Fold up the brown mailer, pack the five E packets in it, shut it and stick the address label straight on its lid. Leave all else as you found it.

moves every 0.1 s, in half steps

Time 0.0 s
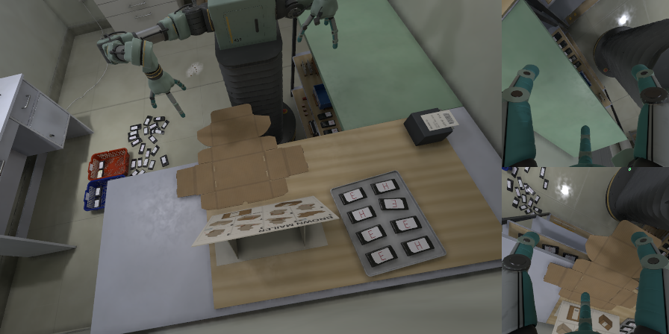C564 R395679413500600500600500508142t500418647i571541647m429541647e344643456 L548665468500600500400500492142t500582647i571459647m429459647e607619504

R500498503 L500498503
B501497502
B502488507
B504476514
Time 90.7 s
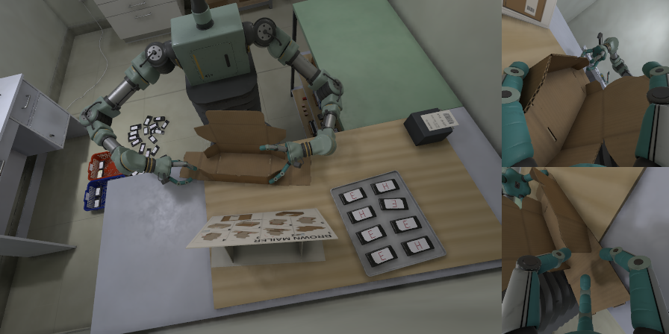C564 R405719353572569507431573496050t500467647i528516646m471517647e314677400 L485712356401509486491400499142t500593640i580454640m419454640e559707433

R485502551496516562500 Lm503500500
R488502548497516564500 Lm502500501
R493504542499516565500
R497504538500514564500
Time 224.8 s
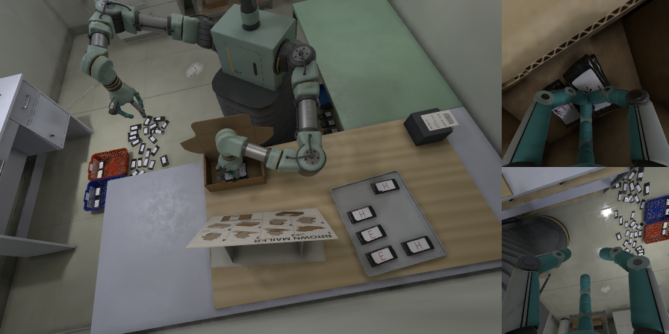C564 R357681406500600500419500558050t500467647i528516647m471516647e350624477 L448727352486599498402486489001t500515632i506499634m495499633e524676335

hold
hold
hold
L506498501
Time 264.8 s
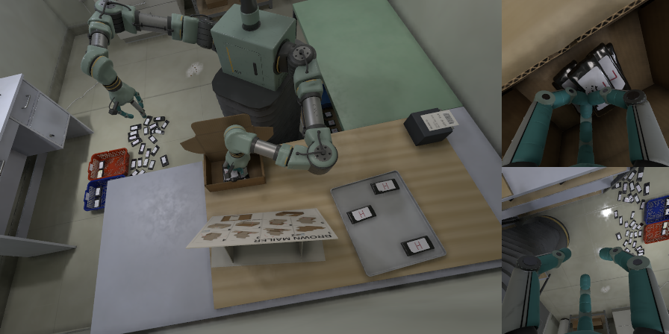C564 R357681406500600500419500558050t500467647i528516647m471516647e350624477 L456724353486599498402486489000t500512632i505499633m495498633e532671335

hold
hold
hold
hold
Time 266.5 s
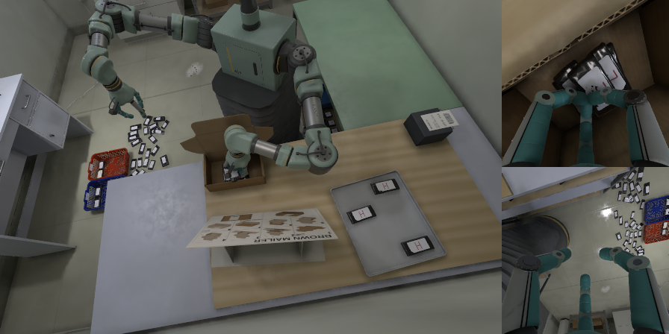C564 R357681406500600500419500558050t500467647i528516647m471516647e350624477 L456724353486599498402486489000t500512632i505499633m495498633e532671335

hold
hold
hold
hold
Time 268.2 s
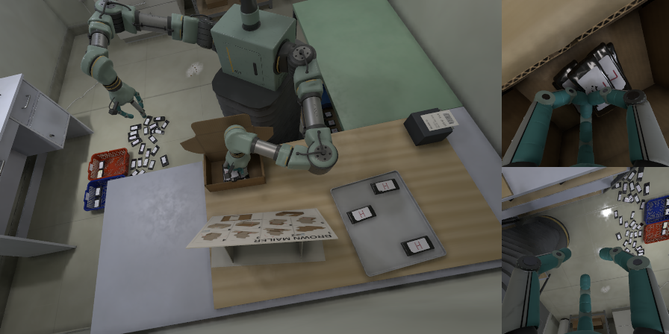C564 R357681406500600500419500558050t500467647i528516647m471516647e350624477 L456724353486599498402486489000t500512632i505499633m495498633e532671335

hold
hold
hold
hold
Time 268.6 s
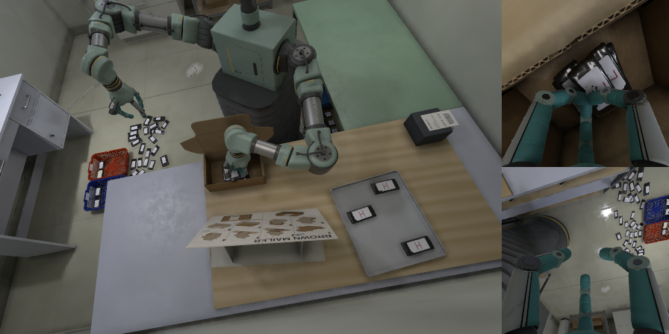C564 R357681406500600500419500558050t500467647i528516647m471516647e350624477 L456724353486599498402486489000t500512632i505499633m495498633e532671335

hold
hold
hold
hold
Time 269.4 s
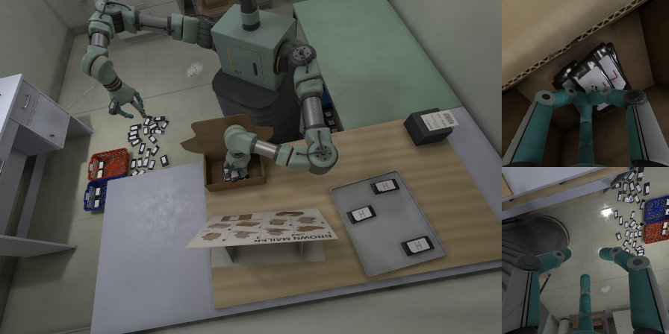C564 R357681406500600500419500558050t500467647i528516647m471516647e350624477 L456724353486599498402486489000t500512632i505499633m495498633e532671335

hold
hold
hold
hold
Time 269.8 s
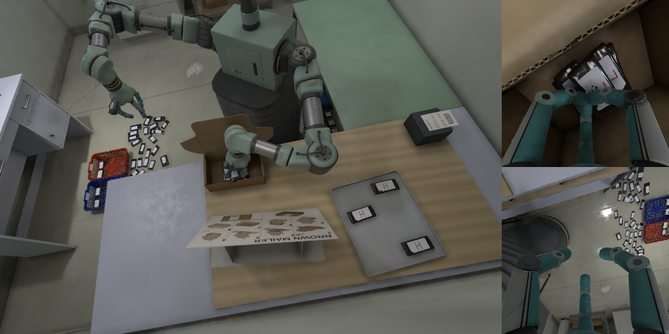C564 R357681406500600500419500558050t500467647i528516647m471516647e350624477 L456724353486599498402486489000t500512632i505499633m495498633e532671335

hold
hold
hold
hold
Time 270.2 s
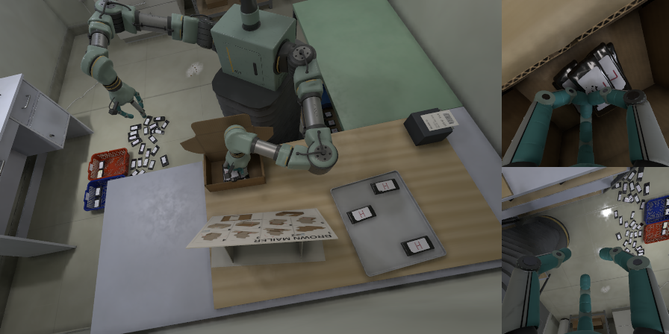C564 R357681406500600500419500558050t500467647i528516647m471516647e350624477 L456724353486599498402486489000t500512632i505499633m495498633e532671335

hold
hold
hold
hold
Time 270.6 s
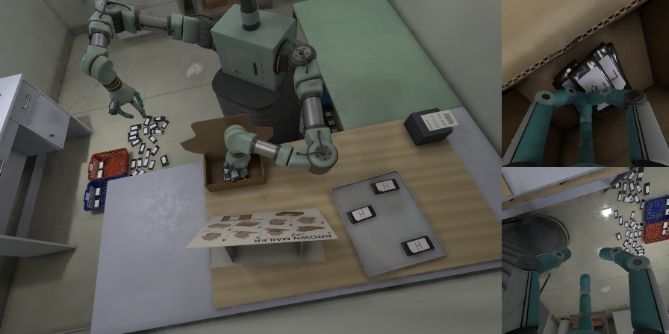C564 R357681406500600500419500558050t500467647i528516647m471516647e350624477 L456724353486599498402486489000t500512632i505499633m495498633e532671335

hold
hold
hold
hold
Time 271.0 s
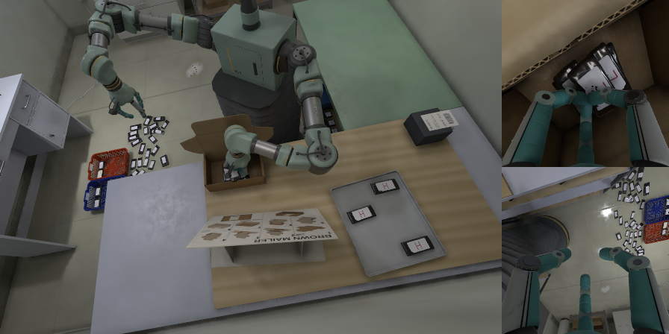C564 R357681406500600500419500558050t500467647i528516647m471516647e350624477 L456724353486599498402486489000t500512632i505499633m495498633e532671335

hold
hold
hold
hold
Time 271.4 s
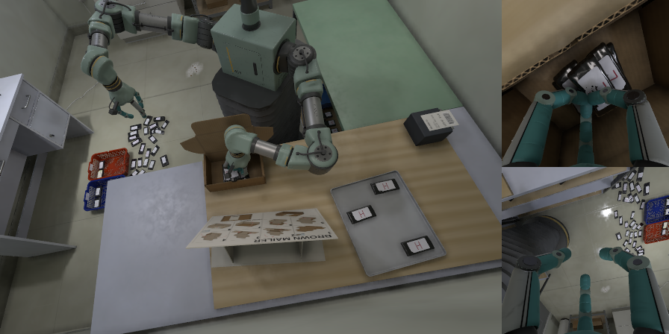C564 R357681406500600500419500558050t500467647i528516647m471516647e350624477 L456724353486599498402486489000t500512632i505499633m495498633e532671335

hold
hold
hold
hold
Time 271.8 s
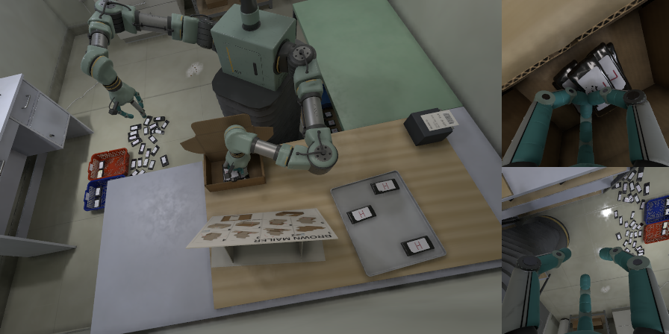C564 R357681406500600500419500558050t500467647i528516647m471516647e350624477 L456724353486599498402486489000t500512632i505499633m495498633e532671335

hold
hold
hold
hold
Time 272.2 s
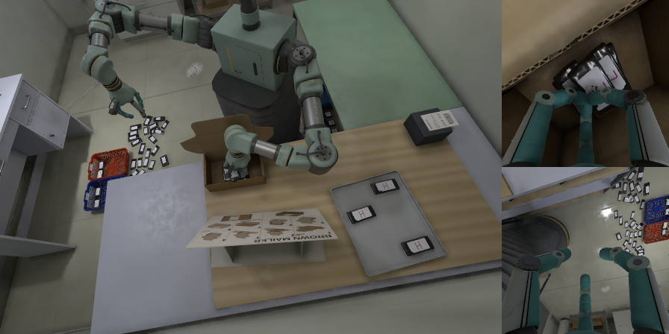C564 R357681406500600500419500558050t500467647i528516647m471516647e350624477 L456724353486599498402486489000t500512632i505499633m495498633e532671335

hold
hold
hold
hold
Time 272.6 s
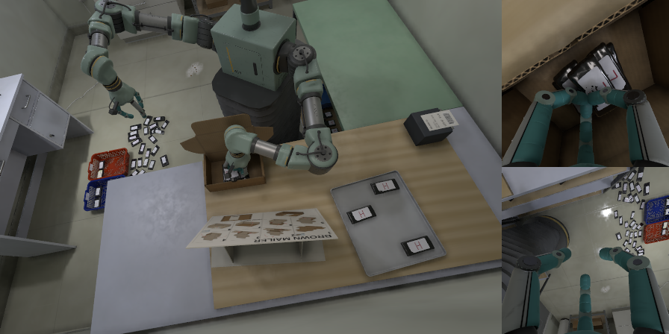C564 R357681406500600500419500558050t500467647i528516647m471516647e350624477 L456724353486599498402486489000t500512632i505499633m495498633e532671335

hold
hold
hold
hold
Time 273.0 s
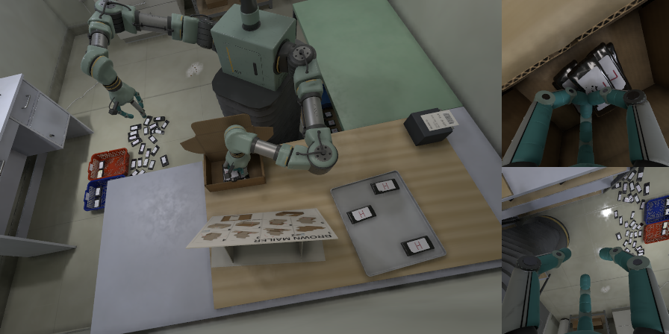C564 R357681406500600500419500558050t500467647i528516647m471516647e350624477 L456724353486599498402486489000t500512632i505499633m495498633e532671335

Lt500499498i495500495m504501495
Lt500508501i508493499m492494499
Lt500516502i518488499m482489499
Lt500517503i520487500m480488501
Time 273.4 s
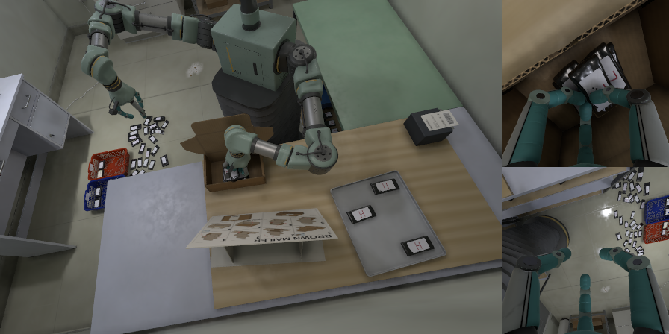C564 R357681406500600500419500558050t500467647i528516647m471516647e350624477 L456724353486599498402486489014t500519632i511494632m488494632e532671335

Lt500512502i515491500
Lt500504500i507496500m493496500
Lm498499500
Lt500499498
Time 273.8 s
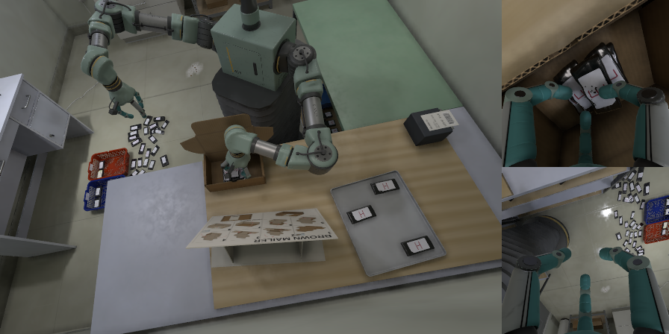C564 R357681406500600500419500558050t500467647i528516647m471516647e350624477 L456724353486599498402486489043t500530634i525486632m475486632e532671335

Lt500499499
L501496502
L504480499
L507458497
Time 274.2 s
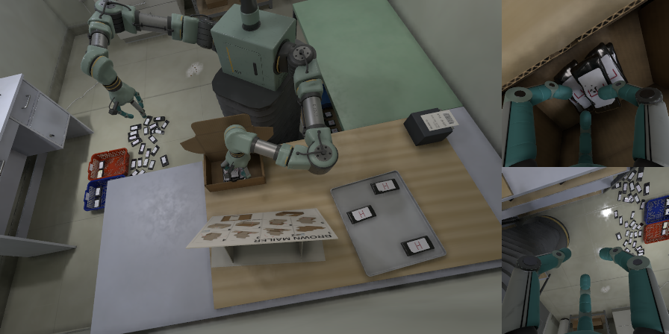C564 R357681406500600500419500558050t500467647i528516647m471516647e350624477 L456723353486599498402486489042t500529633i525486632m474486632e532671335

L520418489
L533380484
L553356473
L568352466
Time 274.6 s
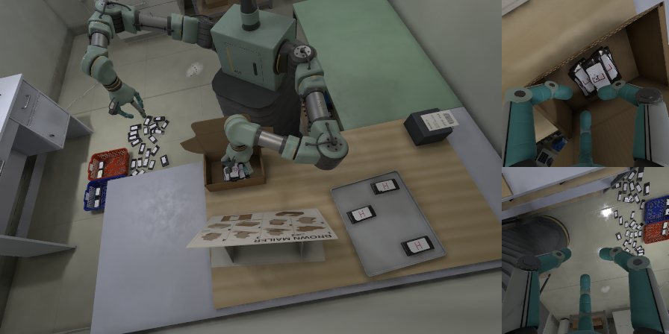C564 R357681406500600500419500558050t500467647i528516647m471516647e350623477 L462704350486599498402486489042t500529633i525486632m475486632e536660334

L566378465
L554410472
L533446484
L517472492
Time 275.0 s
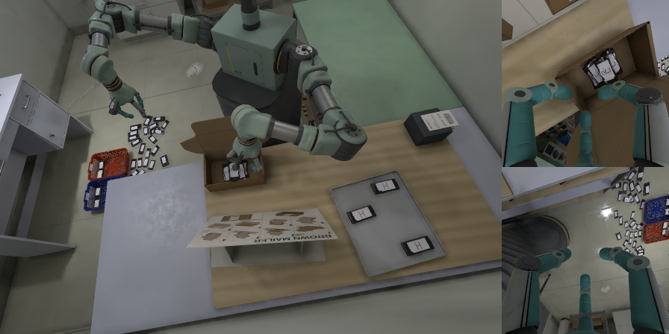C564 R357681406500600500419500558050t500467647i528516647m471516647e350624477 L470690345486599498402486489042t500529633i525486632m475486632e546649336

hold
hold
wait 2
Lt500501501i501499501m499499501
Lt500510508i508495508m492495508
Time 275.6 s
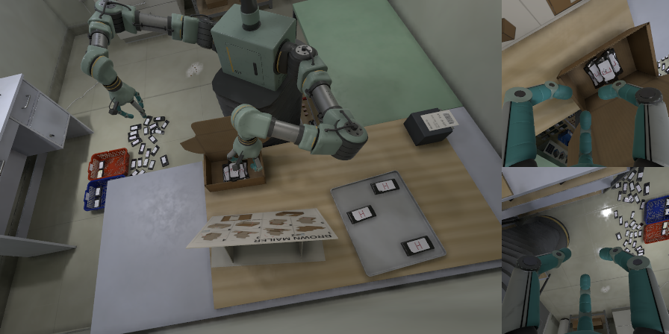C564 R357681406500600500419500558050t500467647i528516647m471516647e350624477 L471689345486599498402486489044t500529633i526485633m474485633e546648336

Lt500528515i524486515m476486515
Lt500542513i538478513m462478513
Lt500540506i536479506m464479506
Lt500526499m477486499
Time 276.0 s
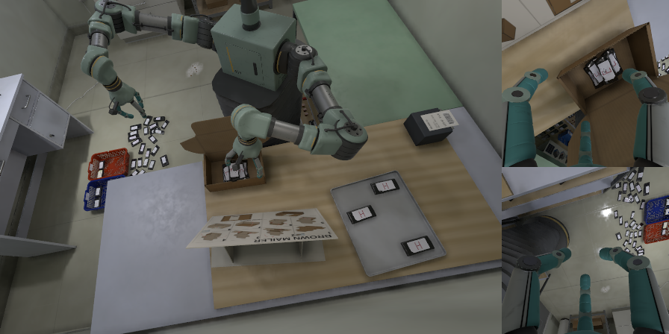C564 R357681406500600500419500558050t500467647i528516647m471516647e350624477 L471689345486599498402486489134t500574648i565463648m435463648e546648336

Lt500512498i510494498m490494498
hold
hold
R510490502496516498500t500505500i495497500m506497500 L490488500500492503500t500491500i494503500m506503500
R519482505491536495500 L476476499498484504500t500487500i489506500m510506500
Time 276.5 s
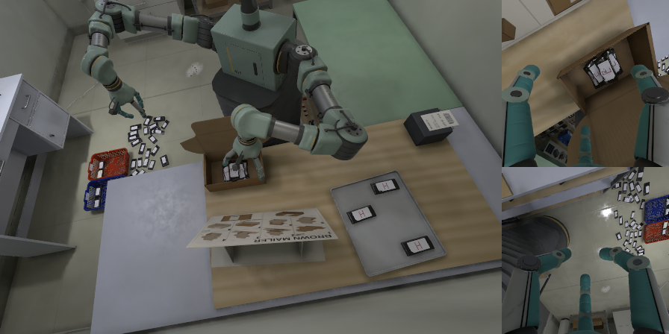C564 R357681406500600500420501560048t500468647i528516647m472516647e350624477 L470689345486599498402486488142t500579647i569460647m431460647e546648336

R533468506482566491500t500505500i495497500 L448454496498466510500t500488500i490506500m510506500
R546456509476590489500t500503499i496497498m504497498 L424434495496452514500t500492500i491505500m509505500
R554448510472608487500t500509497i488493495m512493495 L403420494497440518500t500495500i491506500m509506500
R560446511470616485500t500503499i496498498m504498498 L394410493495434519500t500496500i490506500m510506500
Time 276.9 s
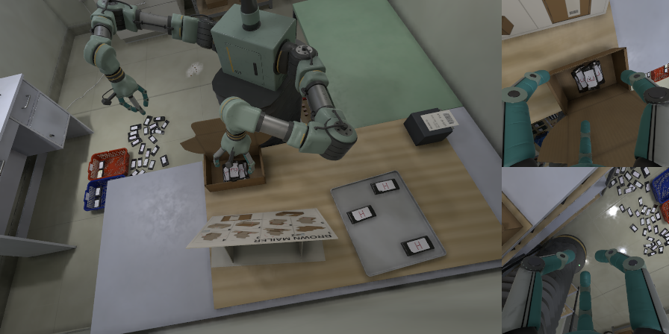C564 R364675407502599487454513588032t500475646i520512645m480511645e349626484 L459680343480598492408479466115t500566647i556468647m443467647e536644335

R562446510470618485500t500506498i492496497m508496497 L394412493495432519500t500495500i491506500m509505500
R560446508470614485500t500497502i505503503m494503503 L401414492493436521500t500493500i490505500m510505500
R552454507474596487500 L421432494495448517500t500492500i490505500m510505500
R541466506481572489500 L445450495497464513500t500492500i490506500m510506500
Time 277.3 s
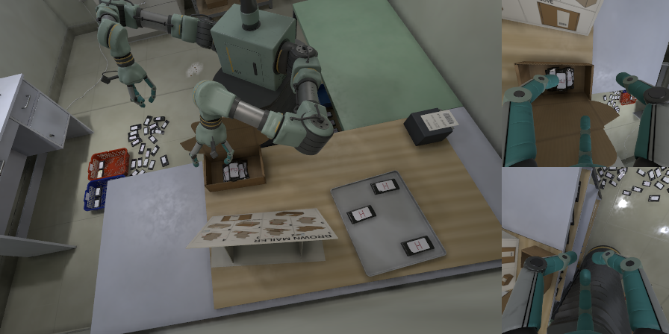C564 R373666408495595470517530594030t500476646i519511646m480511646e349626488 L442666341475595482430469436092t500558647i544474647m455474647e520636336

R524480504489544493500 L470472498498480507500t500492500i490506500m510506500
Rm499501500 L489486499498490504500t500492500i490506500m510506500
R506494501 Lt500492500i489506500m511506500
Lt500489500i489506500m511506500
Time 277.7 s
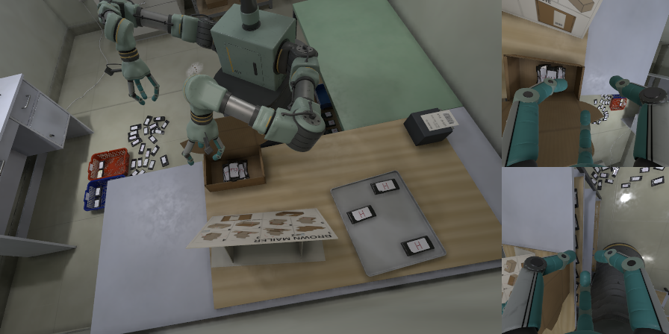C564 R375664408492594467535534587034t500475647i521512647m478513647e349625488 L438663341474594478437466430067t500548647i533481647m467481647e516633337

Lt500488500i489506500m511507500
Lt500488500i495503500m505503500
Lt500487499i496503499m505503499
Lt500496499i495503498m505503498
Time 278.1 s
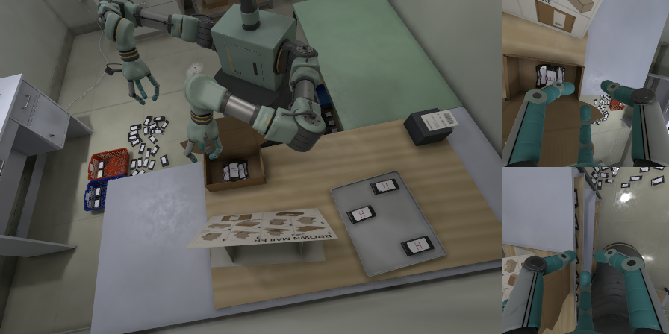C564 R376664408492594467535534587034t500475647i521512647m478513647e349625488 L438663341474594478437466430043t500533647i524486647m476486647e516633337

R504498499 Lt500488495i483510492m518510492
Lt500495500i500500501m501500500
Lt500498501i504498502m496498502
Lt500500503
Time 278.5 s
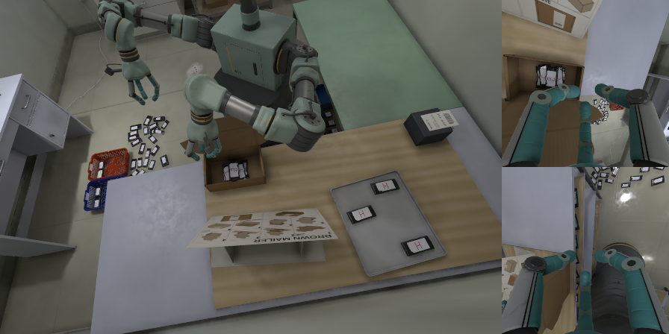C564 R376664408492594467535534587034t500475647i521512647m478513647e349625488 L438663341474594478437466430029t500526646i518490646m482489645e516633337

Lt500500501
L501498502t500499500
hold
B500499503
B499497511
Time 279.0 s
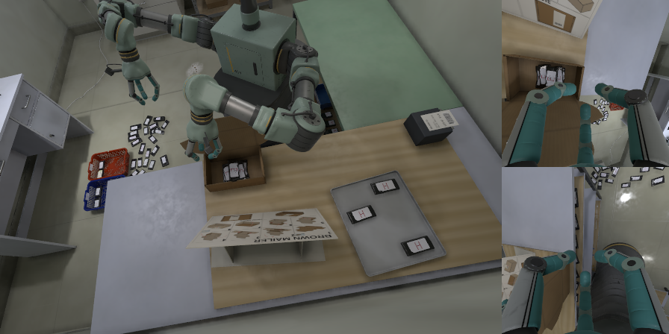C564 R376664407492594467535534587034t500475647i521512647m478513647e349625488 L438663341474594478437466430035t500525646i522488646m478488647e516633338

B498493524
B497489537
B496486548
B495484558
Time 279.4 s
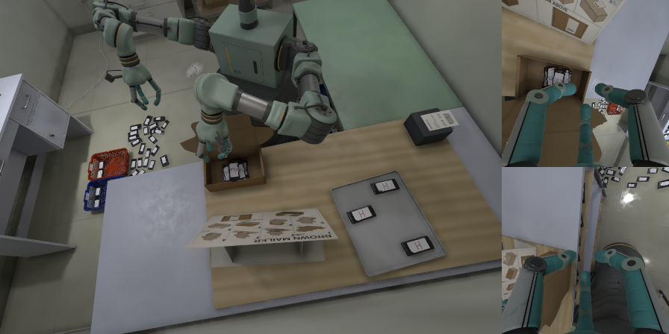C564 R379664400496594466526534591034t500475647i521512647m478513647e344625477 L447663340476594476444466424035t500525646i522488646m478488647e526633345

B494481566
B494479572
B494478576
L501498502 B495478577
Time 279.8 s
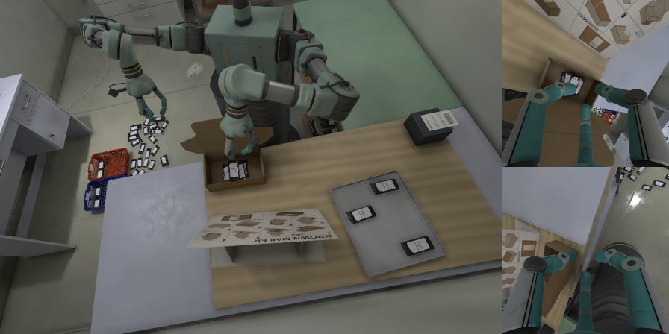C564 R388664386503594466506534594034t500475647i521512647m478513647e338625454 L468663341481594471462466414035t500525646i522488646m478488647e543633362

B495478577
B494479574
B494480569
B495482561
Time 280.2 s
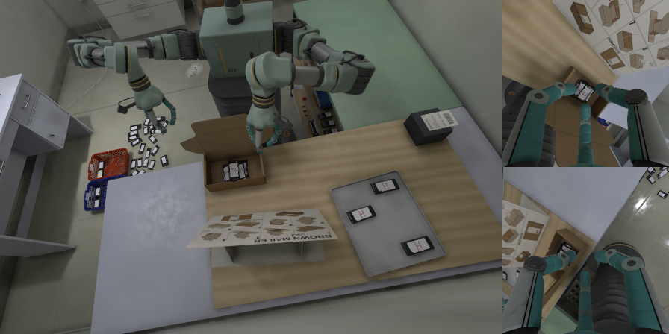C564 R401664373510594468486534593034t500475647i521512647m478513647e337625428 L488663346488594468481466408035t500525646i522488646m478488647e557634384

B496485552
B497489541
B498492529
B499495516
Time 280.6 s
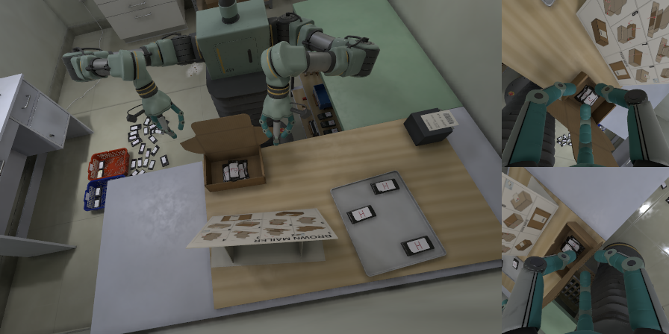C564 R409664366514594469474534590034t500475647i521512647m478513647e339625414 L499663352492594467493466406035t500525646i522488646m478488647e563634397

hold
hold
hold
hold
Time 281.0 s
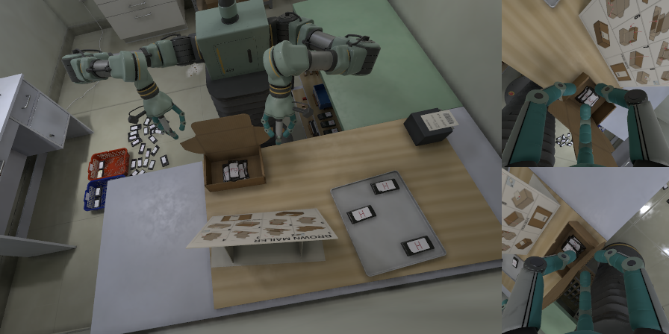C564 R410664366515594469473534590034t500475647i521512647m478513647e339625412 L500663352493594467494466406035t500525646i522488646m478488647e563634398

hold
Re503514487
Re502530478
Re503544469
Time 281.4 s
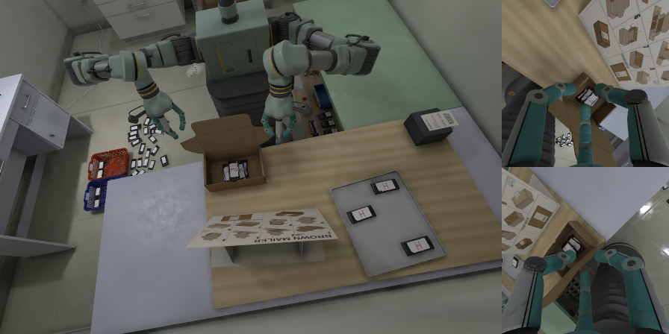C564 R410664366515594469473534590034t500475647i521512647m478513647e339627411 L500663352493594467494466406035t500525646i522488646m478488647e563634398

Re506546467
Re509544467
Re509546467
Re512544467
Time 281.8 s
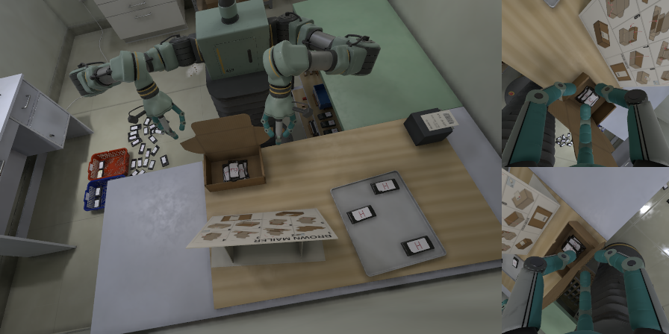C564 R410664366515594469473534590034t500475647i521512647m478513647e340634406 L500663352493594467494466406035t500525646i522488646m478488647e563634398

Re514546466
Re515544467
Re518544468
Re517540471
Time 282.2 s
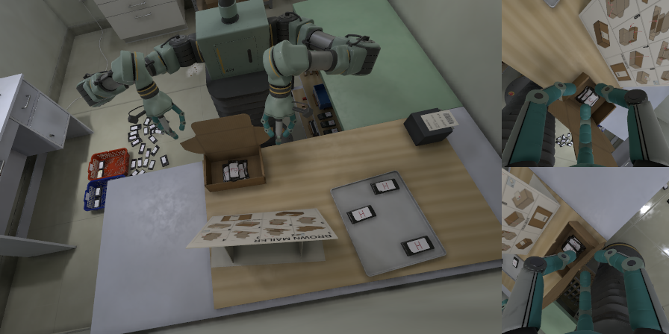C564 R410664366515594469473534590034t500475647i521512647m478513647e342641402 L500663352493594467494466406035t500525646i522488646m478488647e563633398

Re521544468
Re522540470
R504500505e521536472 L499498508
R506504508e512526483 L492502519
